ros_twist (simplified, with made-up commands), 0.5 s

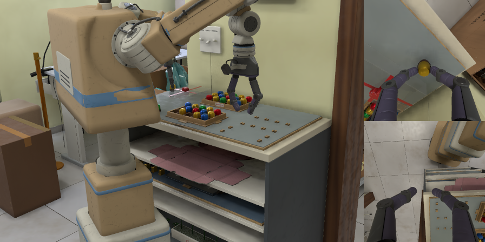R 316 -259 183, 0 0 -100, -26 96 0, 30, tips 0 -24 146, 0 23 146. L 465 560 59, 13 -6 -99, 42 91 0, 23, tips 0 19 146, 0 -20 146. Base. Camera -338 -1240 550, 40 86 -32, 90 -44 -4

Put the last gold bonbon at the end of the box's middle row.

right_twist: {linear: {x: 0.000, y: 0.000, z: 0.000}, angular: {x: 0.00, y: 0.00, z: 0.00}}
right_gripper: {position: 0.030}
right_thumb: {thumb_x: 0.000, thumb_y: 0.000, thumb_z: 0.000}
right_index: {index_x: 0.000, index_y: 0.000, index_z: 0.000}
left_twist: {linear: {x: -0.047, y: -0.143, z: 0.092}, angular: {x: 0.00, y: 0.00, z: 0.00}}
left_gripper: {position: 0.008}
left_thumb: {thumb_x: 0.000, thumb_y: 0.000, thumb_z: 0.000}
left_index: {index_x: 0.000, index_y: 0.002, index_z: -0.001}
cmd_vel: {linear: {x: 0.000, y: 0.000}, angular: {z: 0.000}}
